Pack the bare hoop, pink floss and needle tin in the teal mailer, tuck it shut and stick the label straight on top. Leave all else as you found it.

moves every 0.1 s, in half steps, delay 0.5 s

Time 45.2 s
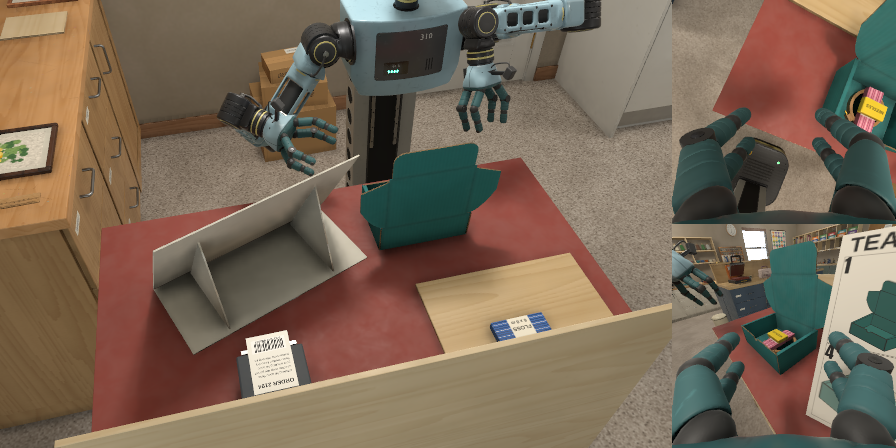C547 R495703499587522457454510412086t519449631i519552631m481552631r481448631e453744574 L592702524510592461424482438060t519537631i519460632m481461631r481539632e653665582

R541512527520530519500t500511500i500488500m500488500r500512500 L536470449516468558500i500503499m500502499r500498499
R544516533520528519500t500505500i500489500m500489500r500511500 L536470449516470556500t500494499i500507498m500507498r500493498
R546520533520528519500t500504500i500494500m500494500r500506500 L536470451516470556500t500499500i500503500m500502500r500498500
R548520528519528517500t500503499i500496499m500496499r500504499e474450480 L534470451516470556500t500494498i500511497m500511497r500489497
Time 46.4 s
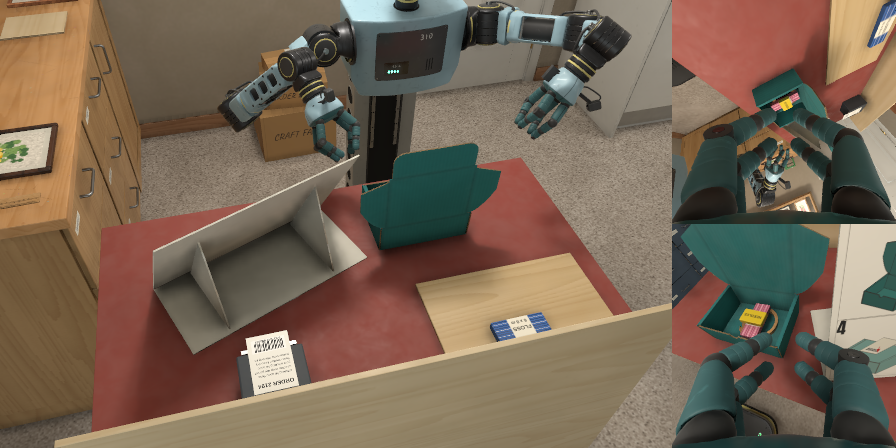C547 R511707502544565439414511450023t519480630i519520630m481520630r481480630e438720566 L607686498437573474500467406020t519518631i519482631m481483631r481517631e657679580

R534520460511518514500e567490442 L523482470511478539500
L512488486504488522500
R507500495501502504500
hold
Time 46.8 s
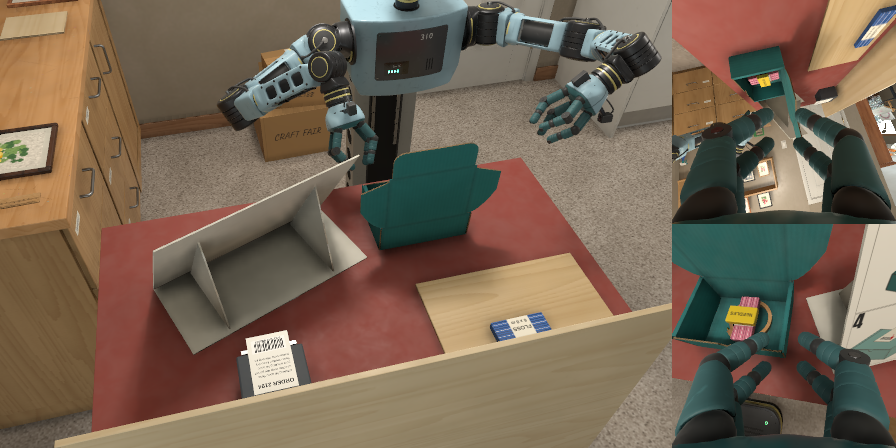C547 R518713497526576441406506466029t519477631i519523631m481523631r481477631e448715551 L613681489421553468526481405021t519519631i519481631m481481631r481519631e655682578

hold
hold
R498514490500498498500
R497530482
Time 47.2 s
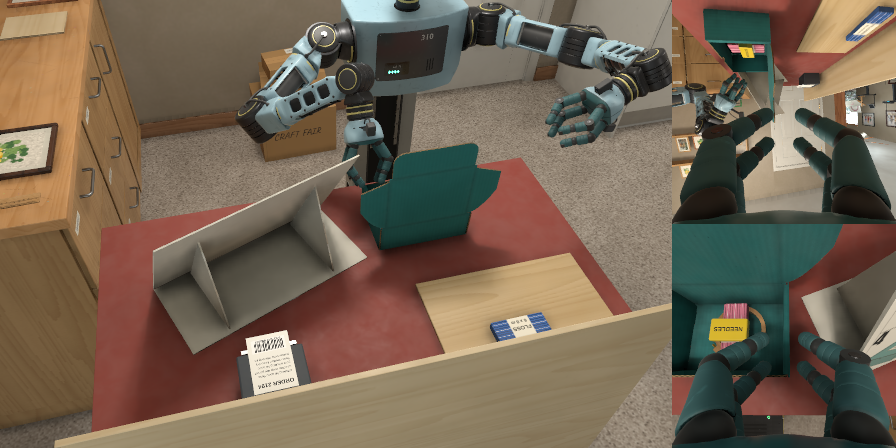C547 R523717490514582444403500476029t519477631i519523631m481523631r481477631e456714544 L616678484416537461539494408021t519519631i519481631m481481631r481519631e655685577

R498544476
R502548475
R504550477
R506548479
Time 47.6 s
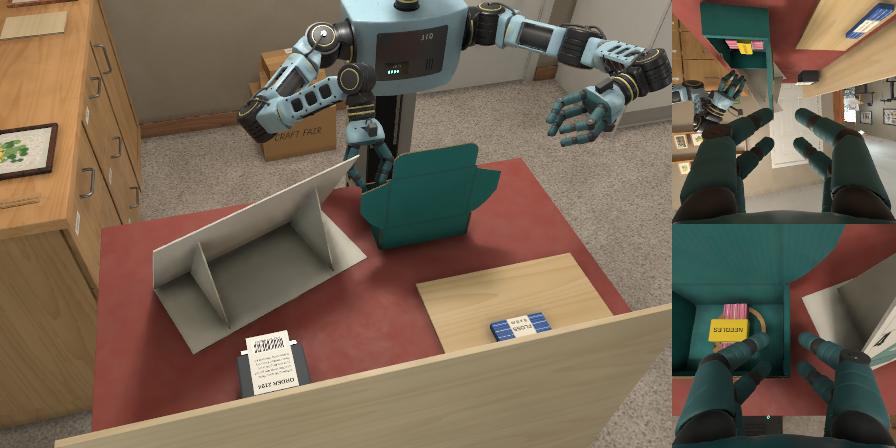C547 R523717490514582444403500475029t519477631i519523631m481523631r481477631e456714544 L616678484416537461540494408021t519519631i519481631m481481631r481519631e655685577

R504534485
hold
hold
hold
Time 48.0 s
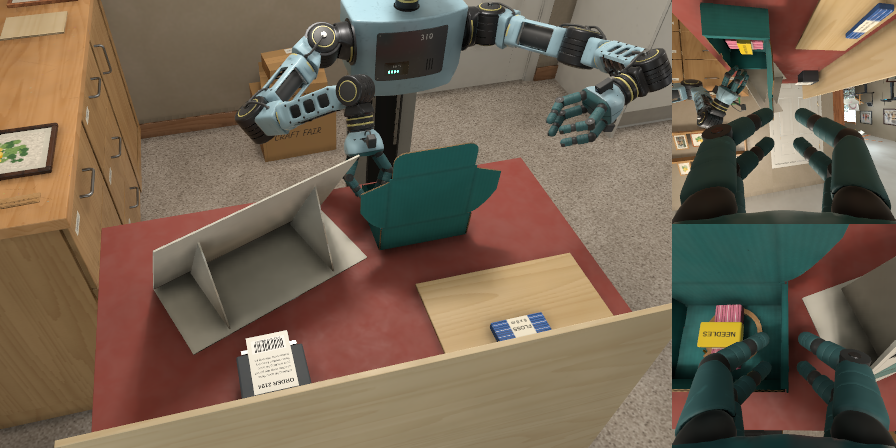C547 R523724486515582445403500475029t519477631i519523631m481523631r481477631e455717546 L616678484416537461540493408021t519519631i519481631m481481631r481519631e655685577

R500500502
hold
hold
hold
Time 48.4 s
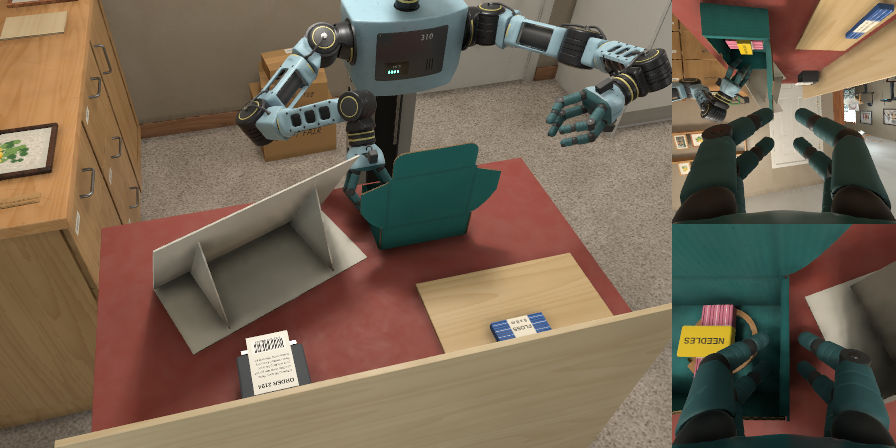C547 R523729483515582444403500475029t519477631i519523631m481523631r481477631e455718547 L616678484416537461540493408021t519519631i519481631m481481631r481519631e655685577

R501498504
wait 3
Rt500505500i500495500m500495500r500505500
hold
Rt500505500i500495500m500495500r500505500
Rt500505500i500495500m500495500r500505500
Rt500505500i500495500m500495500r500505500
Rt500505500i500495500m500495500r500505500
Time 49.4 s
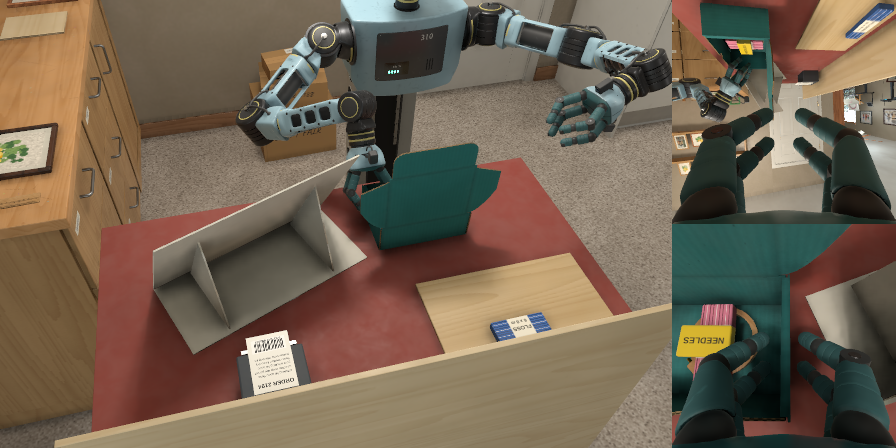C547 R524729483515582444403500475029t519477631i519523631m481523631r481477631e455718547 L616678484416537461540493408021t519519631i519481631m481481631r481519631e655685577

Rt500505500i500495500m500495500r500505500
Rt500505500i500495500m500495500r500505500
Rt500505500i500500499m500495500r500505500
Rt500501499i500498499m500498499r500501499
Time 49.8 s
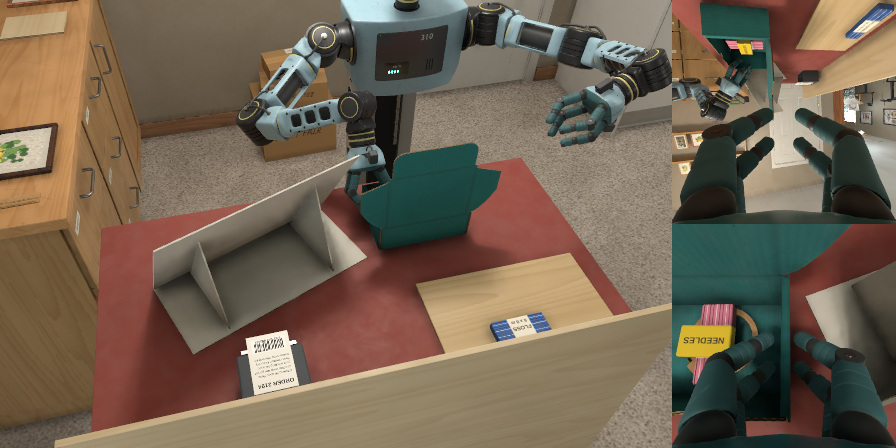C547 R524729483515582444403500475016t519484631i519517631m481517631r481483631e455718547 L616678484416537461540493408021t519519631i519481631m481481631r481519631e655685577

Rt500511494i500481491m500482491r500517491
Rt500522487i500466479m500467478r500532479
R502498502t500528481i500459468m500459467r500540468
R520498509t500527482i500460469m500460469r500539470
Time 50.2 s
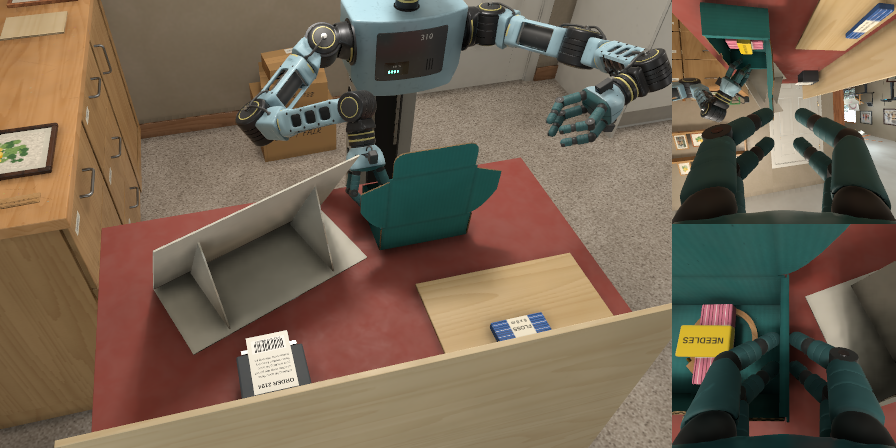C547 R524729483515582444403500475007t519489632i519513632m481512632r481488632e455718547 L616678484416537461540493408021t519519631i519481631m481481631r481519631e655685577

R539496514m500461469
R556496517
R562498520
R564498519
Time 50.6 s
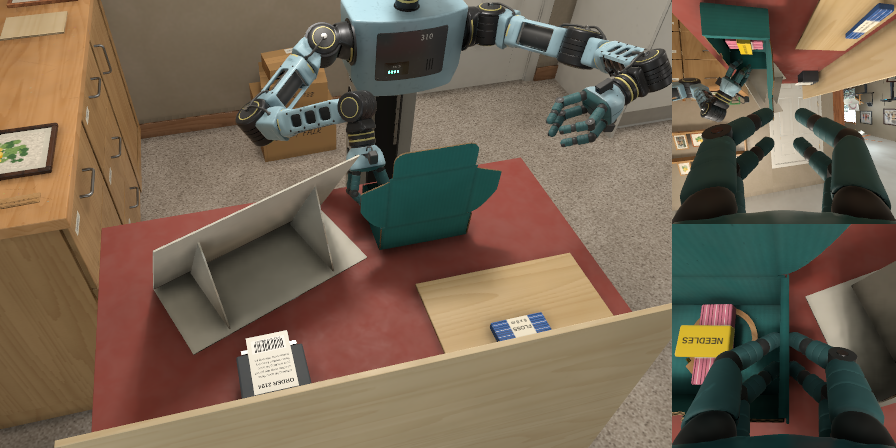C547 R524730483515582444403500475003t519491630i519510630m481510630r481491630e455718546 L616678484416537461540493408021t519519631i519481631m481481631r481519631e655685577

R564498519
R564498519
R564498519e547488476
R565498521e545484476
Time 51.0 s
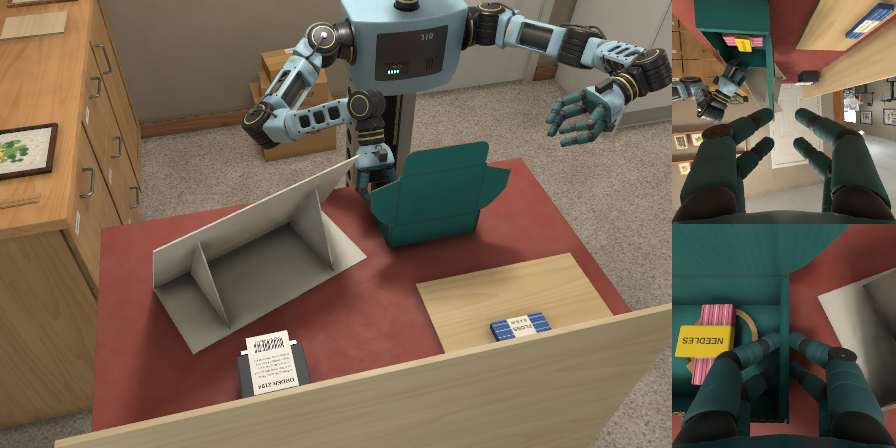C547 R531729485514582444403500475003t519491630i519510630m481510630r481491630e461719543 L616678484416537461540493408021t519519631i519481631m481481631r481519631e655685577

R562498520e543478476
R563498522e543474476
R558498520e539472479
R541496515e528478485
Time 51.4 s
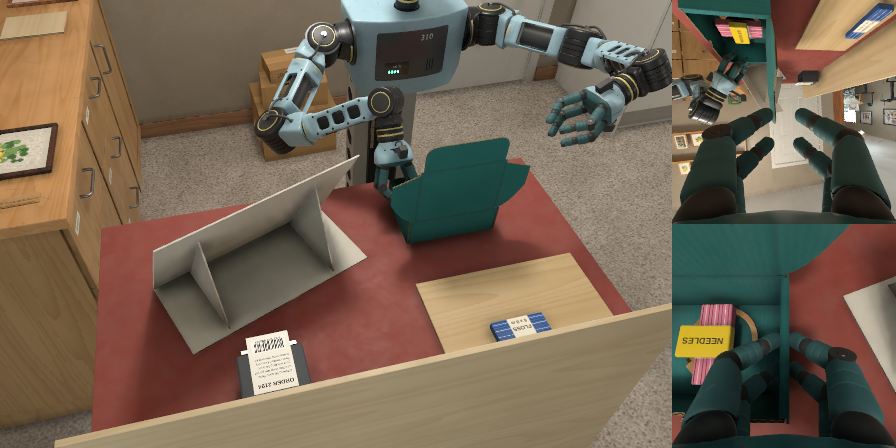C547 R542729488514582444403500475003t519491630i519510630m481510630r481491630e469720539 L616678484416537461540493408021t519519631i519481631m481481631r481519631e655685577

R522496508
hold
hold
hold
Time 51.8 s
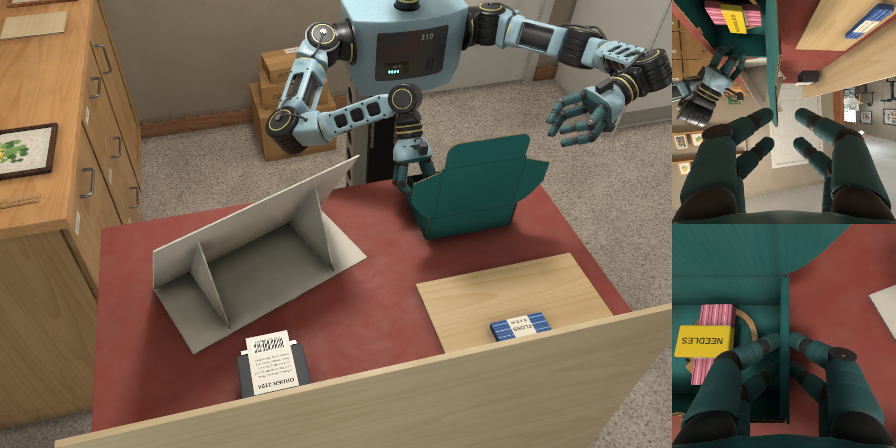C547 R553729491514582444403500475002t519491630i519510630m481510630r481491630e476715535 L616678484416537461540493408021t519519631i519481631m481481631r481519631e655685577

hold
hold
R496498501
hold
hold
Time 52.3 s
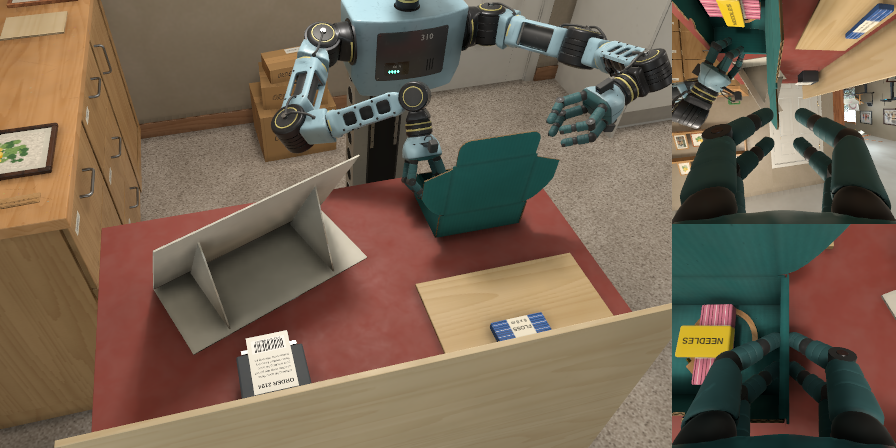C547 R556729492514582444403500475002t519491630i519510630m481510630r481491630e478714534 L616678484416537461540493408021t519519631i519481631m481481631r481519631e655685577

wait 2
L469510499
L440522496
L423530491
L427528488498500500500
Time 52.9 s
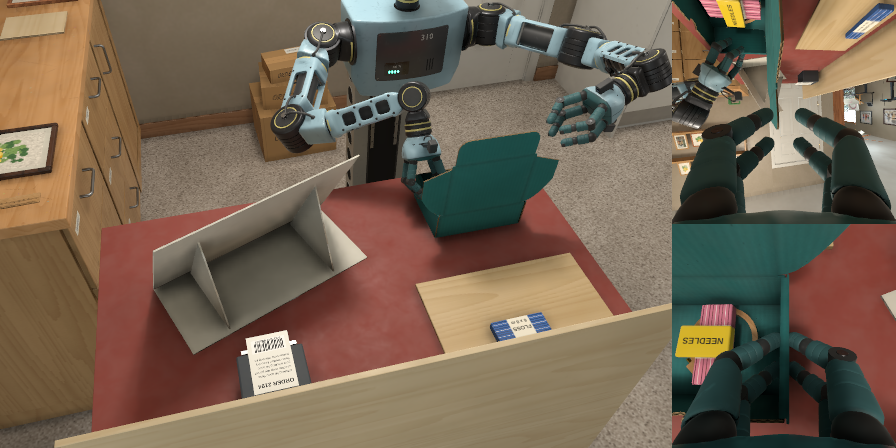C547 R555729492514582444403500475002t519491630i519510630m481510630r481491630e478714534 L616678484416537461540493408021t519519631i519481631m481481631r481519631e655685577

L450518492
L473510497
hold
hold
Rt500526484m500460468
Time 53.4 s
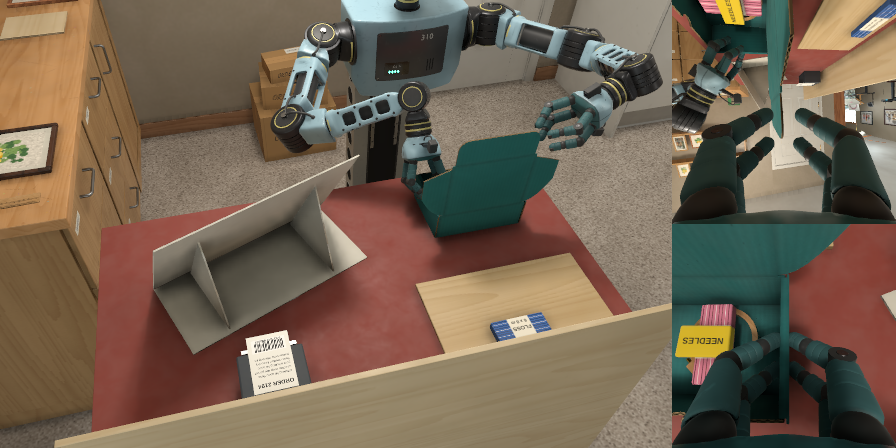C547 R555729492514582444403500475002t519491630i519510630m481510630r481491630e478714534 L608681483416537461540493408021t519519631i519481631m481481631r481519631e655687576

hold
hold
hold
L497498505
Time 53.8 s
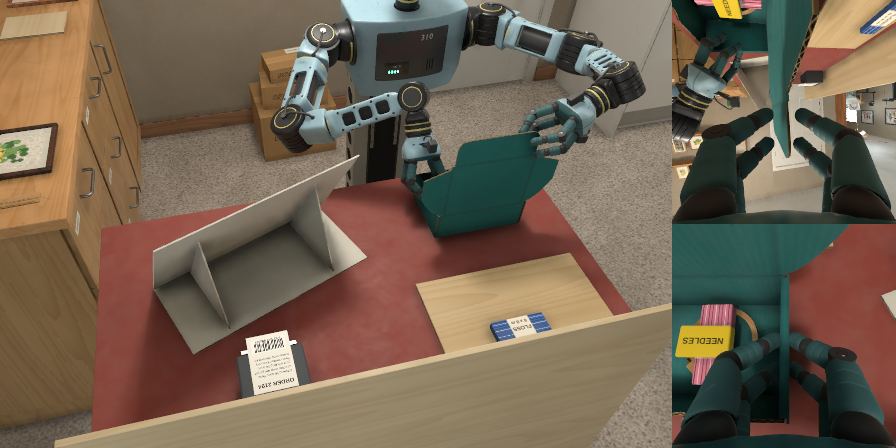C547 R555729492514582444403500475002t519491630i519510630m481510630r481491630e478714534 L603683481416537461540493408021t519519631i519481631m481481631r481519631e655688576

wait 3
Lt500495500i500505500m500505500r500495500
hold
Lt500495500i500505500m500505500r500495500
Lt500495500i500505500m500505500r500495500
Lt500495500i500505500m500505500r500495500
Lt500495500i500505500m500505500r500495500
